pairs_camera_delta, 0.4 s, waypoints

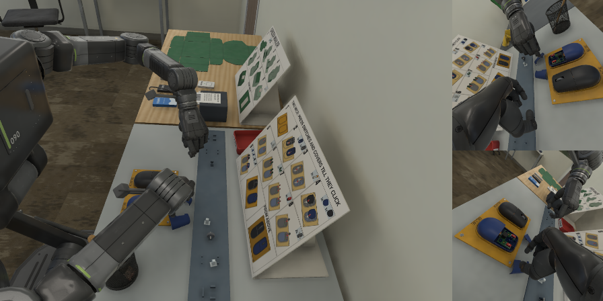R -141 152 789, -6 74 67, -1 -68 74, 10, tips 15 29 124, 15 64 125, 7 44 74, -10 40 66, -21 39 59. L -117 3 929, -7 76 65, -39 -62 68, 13, tips 18 -27 107, 17 -67 108, 6 -43 74, -10 -40 66, -22 -39 59. Base. Camera 1493, 7 -76 -65

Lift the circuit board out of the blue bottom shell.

R: position x=-64 y=-23 z=+25 rotation rx=-0.7 ry=-0.2 rz=+0.2 grip=+1 thumb thumb_x=+0 thumb_y=+0 thumb_z=+0 index index_x=-1 index_y=+0 index_z=+0 middle middle_x=+0 middle_y=+0 middle_z=+0 ring ring_x=+0 ring_y=+0 ring_z=+0 little little_x=+0 little_y=+0 little_z=+0 | L: position x=+0 y=+0 z=+0 grip=-1 thumb thumb_x=+0 thumb_y=+0 thumb_z=+0 index index_x=+0 index_y=+0 index_z=+0 middle middle_x=+0 middle_y=+0 middle_z=+0 ring ring_x=+0 ring_y=+0 ring_z=+0 little little_x=+0 little_y=+0 little_z=+0 | base forward=+0 left=+0 turn_left=+0.0
